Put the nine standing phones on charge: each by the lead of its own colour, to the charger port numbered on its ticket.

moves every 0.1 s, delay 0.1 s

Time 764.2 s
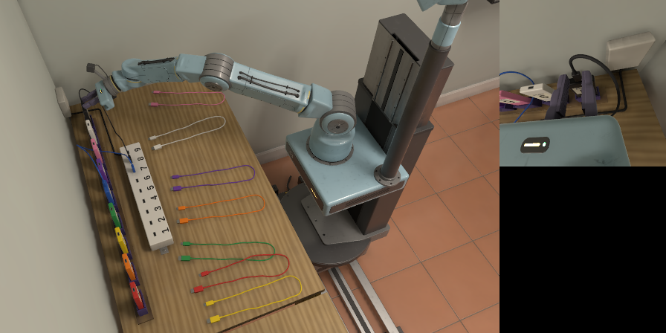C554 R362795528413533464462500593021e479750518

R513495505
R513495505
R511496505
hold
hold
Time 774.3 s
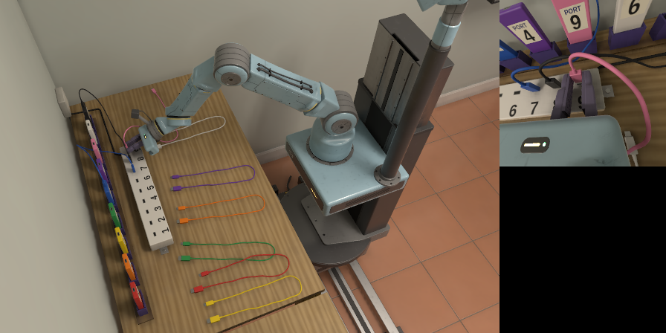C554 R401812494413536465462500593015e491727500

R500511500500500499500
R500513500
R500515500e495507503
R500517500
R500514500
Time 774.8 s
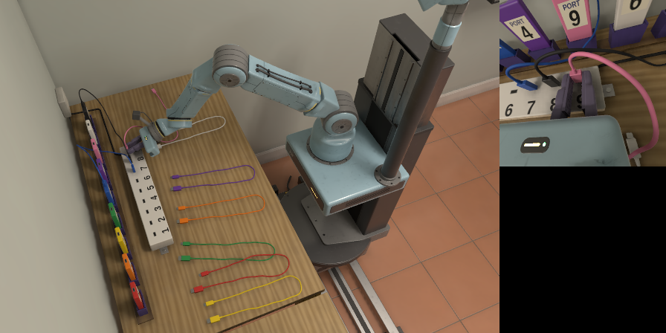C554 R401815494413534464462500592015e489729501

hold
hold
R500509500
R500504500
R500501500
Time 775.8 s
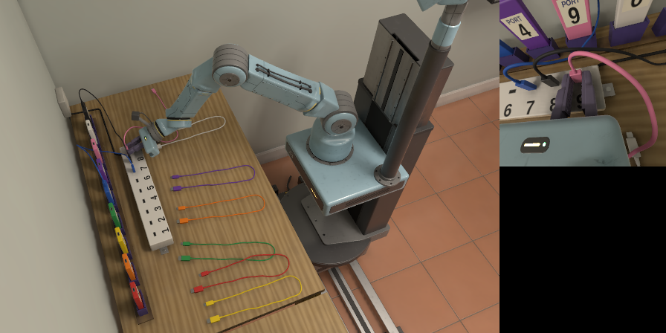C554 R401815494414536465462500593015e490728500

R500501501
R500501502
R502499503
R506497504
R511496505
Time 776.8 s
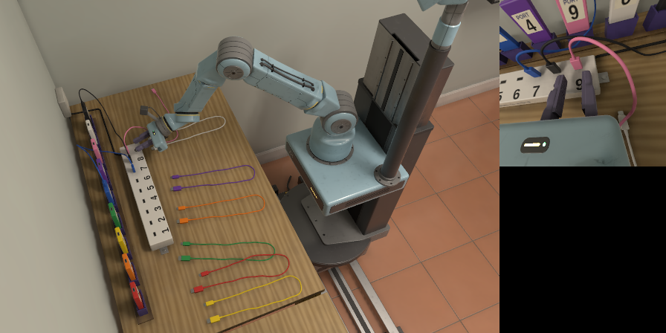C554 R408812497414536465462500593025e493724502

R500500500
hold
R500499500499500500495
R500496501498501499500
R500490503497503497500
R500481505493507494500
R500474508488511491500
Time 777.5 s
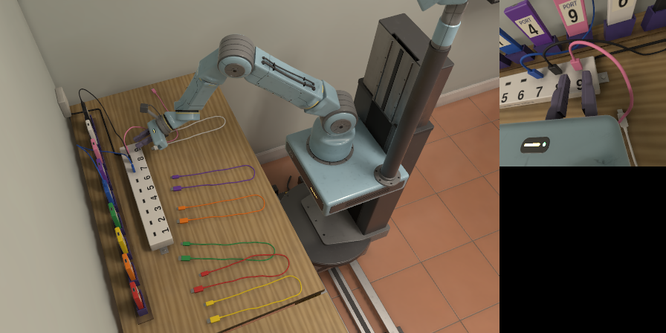C554 R408809498414537465464503593020e494722503

R501470514483516489500
R501470518480520486500
R501473521477523485500
R501477525475525486500
R502483526475526487500
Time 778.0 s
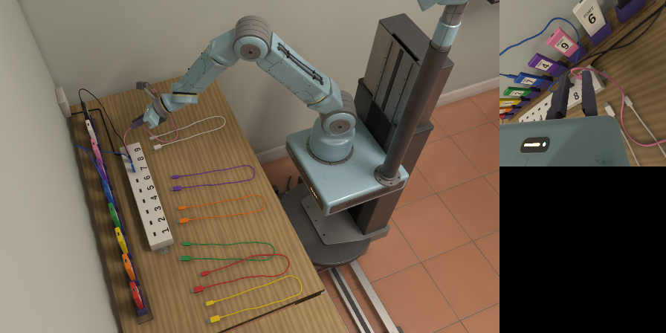C554 R408794506414547480500540592020e506709508

R502487526474527487500
R502491527474529488500
R501494529475530490500
R502497527476530491500
R502498528475530492500
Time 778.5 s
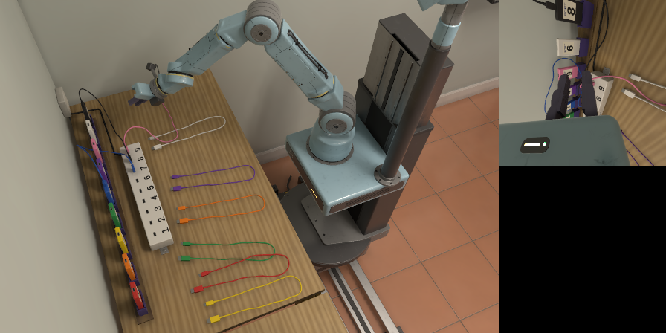C554 R409788521421561498553570549020e512704518

R502500529475531493500
R503502529477532493500
R503503528478533494500
R502504528478534495500
R502506527478534496500
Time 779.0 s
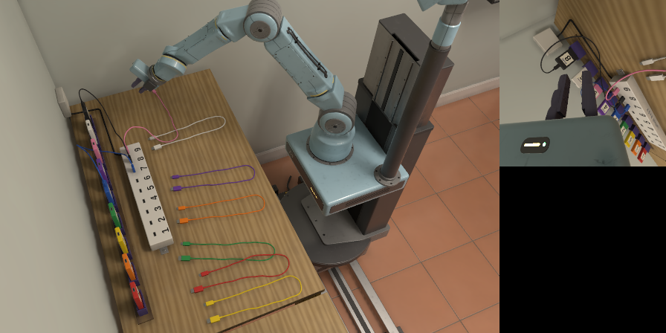C554 R410788537433574512570567476020e512705521

R502506527479534497500e489508491
R502507527480535497500e487511490
R502510526481535498500e485513492
R503512526482536498500e484514494
R503513524483535498500e483516496
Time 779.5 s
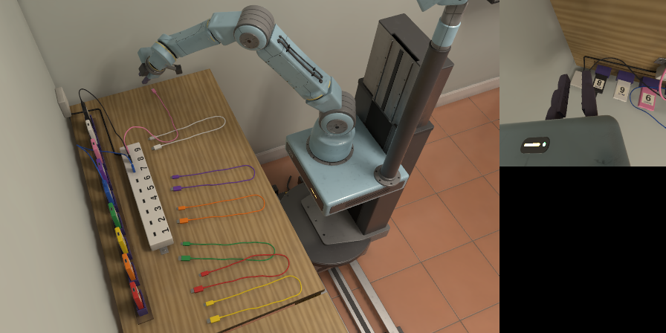C554 R411792552449584520535541416020e505710517

R502516524483536499500
R502519523484536499500
R502522522486535499500
R502525519487533499500
R502524514490527500500
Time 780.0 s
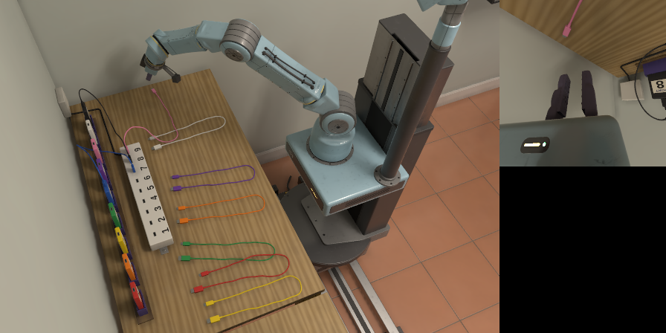C554 R413803566467592522465509407020e493724517

R501522510492521500500
R501517506495514500500
R500511504498508500500
R500504501499503500500
hold
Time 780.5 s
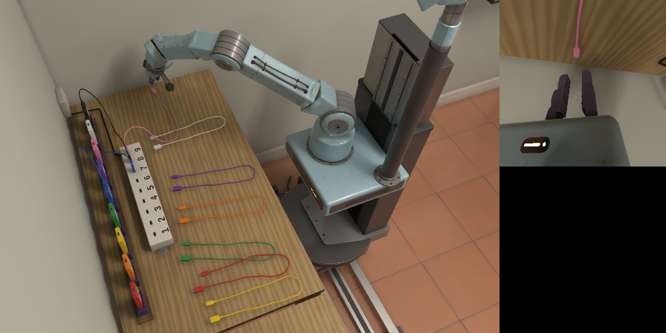C554 R413811570473594521439500421020e489730518

hold
hold
R500503500500503500500
R499507501500507500500
R497513501500512499500
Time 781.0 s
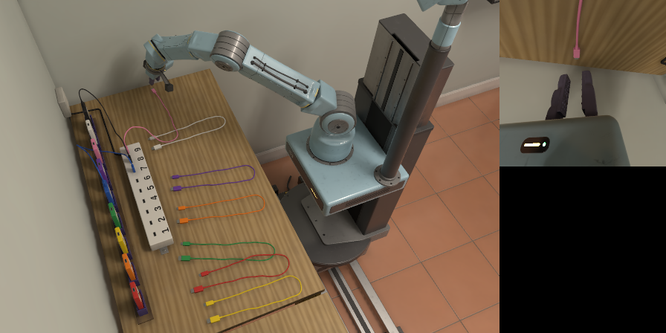C554 R413812570473594521437500422020e489730517

R496518502500516499500
R495521503500516500500
R495521504500513500500
R496519505500507500500
R497515504
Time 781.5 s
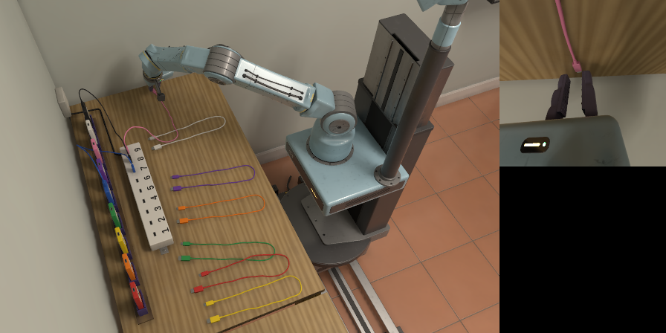C554 R411822571480594527419500441020e482741514

R498510504
R499507502500500500480
R501503502
R502503502
hold
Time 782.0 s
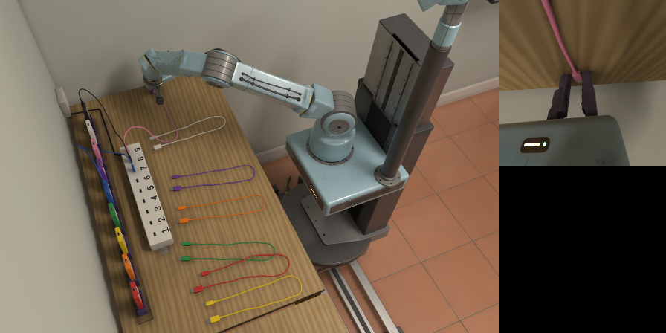C554 R411826573481594528418500442015e481745515

hold
hold
hold
R498497499500499501500
R498489498501498501500
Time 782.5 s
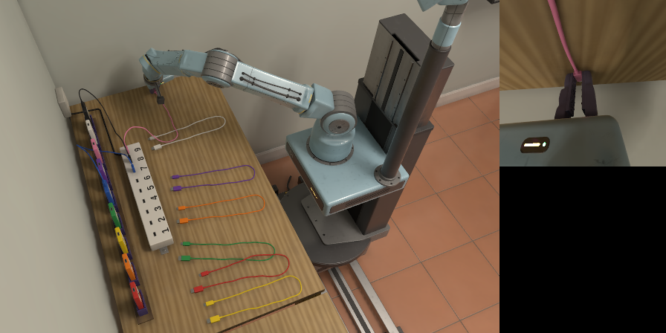C554 R411826574481594528418501442011e481745515

R499476497504493501500
R499467496507487500500
R497460494511480500500
R495458492515474501500
R494459490518470502500
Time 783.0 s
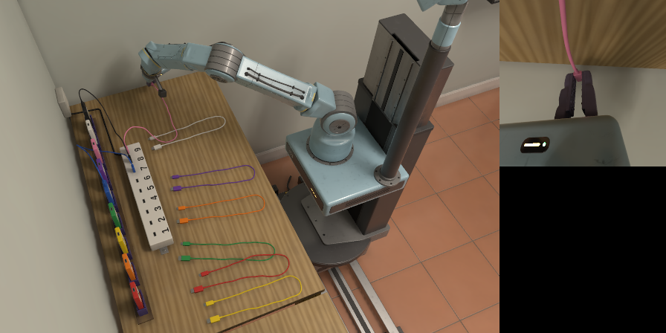C554 R410810571472590534435509424011e488731511

R493463489520468501500
R493468485521467500500
R493473481522466499500
R493479478523466498500
R492483475523466497500
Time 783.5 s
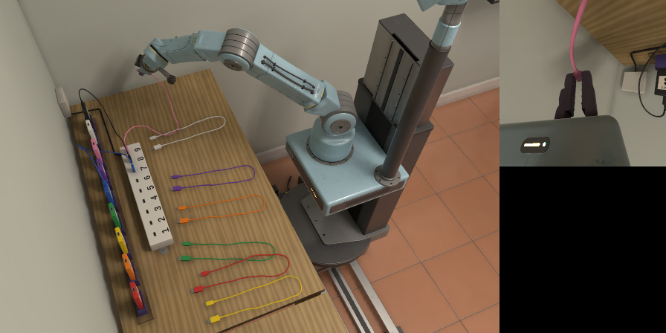C554 R406793564450576541485539409011e496719507

R492486472523466497500
R493488471524467497500
R492491469525467497500
R492493468525468497500
R493494468525469498500
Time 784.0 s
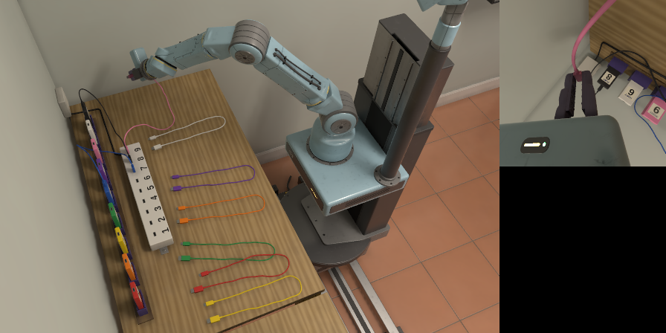C554 R402786548429562533539574445011e503712505

R494496467525470499500
R493497466526470500500
R493498465527470501500e500501487
R493499464527471502500
R493500465528472503500
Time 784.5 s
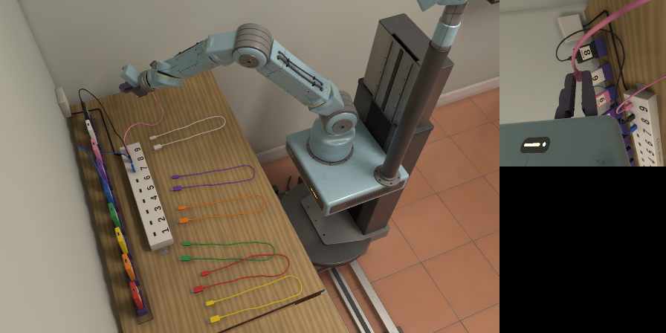C554 R398784529415551515553583515011e505711499

R493500465528473504500
R492499463528473505500
R492499464528474507500
R491500464528474508500
R490501464527475509500
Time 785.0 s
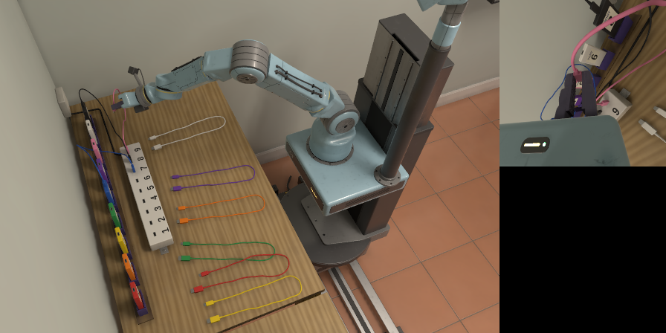C554 R394783509409541493521560577011e503715487

R488501464527475511500
R484502466527476511500
R480504470525478510500
R476510478519484506500
R476513486513489503500
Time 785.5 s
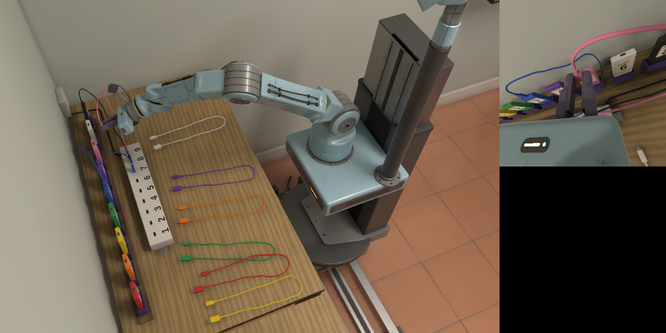C554 R387785490411533470473513595011e497726478

R483513492507494501500
R491511497503498501500
R497505499
hold
hold
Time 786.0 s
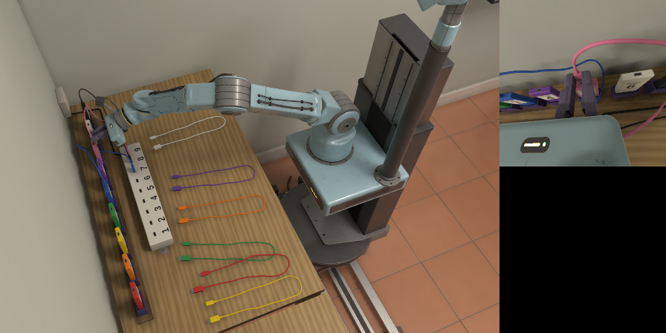C554 R379791486413535465462500593011e491735478

R500502500
R500505500
R500505500499499500500
R500504500
R500504500500500500500
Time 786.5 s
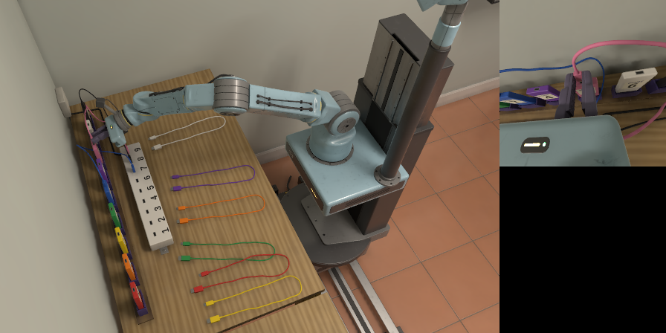C554 R379792486413534464462501592011e490736478

R500505499
R500506500
R501508500
R501511500
R500513499
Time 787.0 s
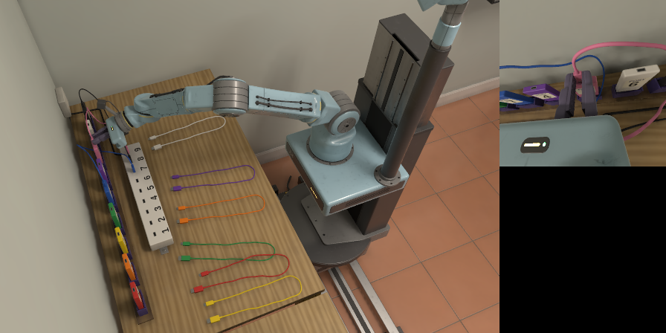C554 R379794486413533464462500592011e489737478

R500513499
R500514500
hold
hold
R500509500
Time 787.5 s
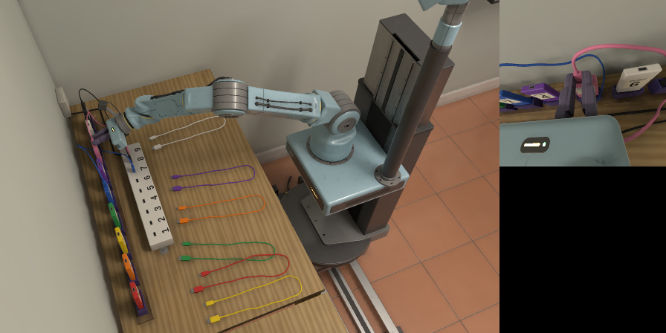C554 R379795486412532464462500592011e489738478

R500505500
R500503500
R500501500501500498510
hold
hold
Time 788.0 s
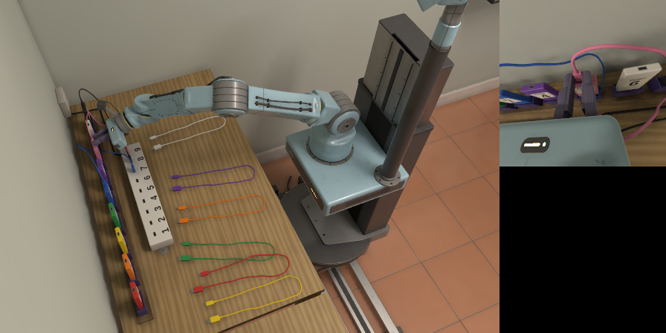C554 R379795486413535464462500592021e489738478

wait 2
R500500501
R500499502
R503498503
R506497504
R511496505
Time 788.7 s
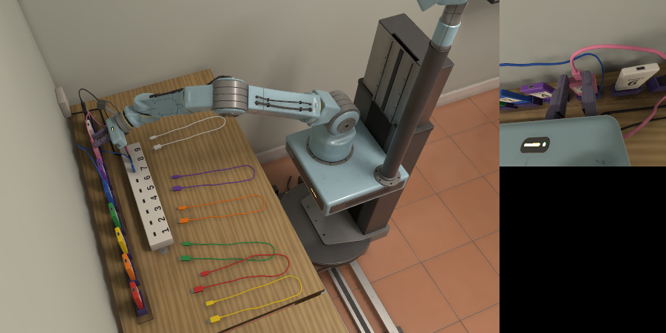C554 R380794487413535464462500592021e490736478

R513495505
R513495505
R511496504
hold
hold
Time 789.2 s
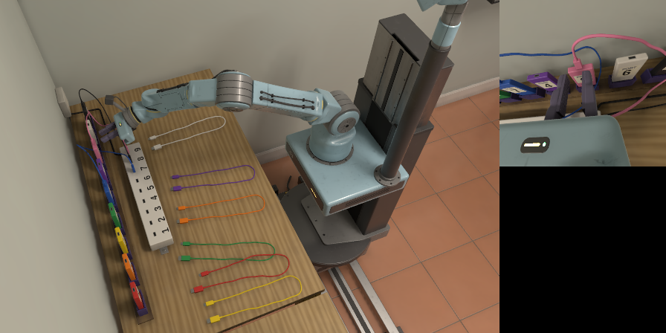C554 R386792490413535464462500592021e493731478

R500501500
hold
R501500501499500500503
R503499502498502499500
R508496504496506498500
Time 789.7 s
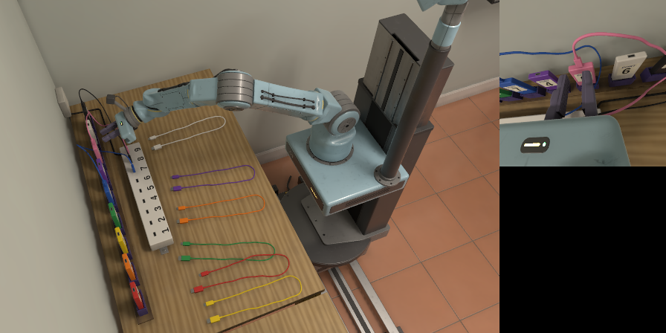C554 R386792490413535464462501592022e493731478

R515493507491511497500
R522492511486516496500
R527491513480521493500
R529491513475524491500
R528492513471526491500
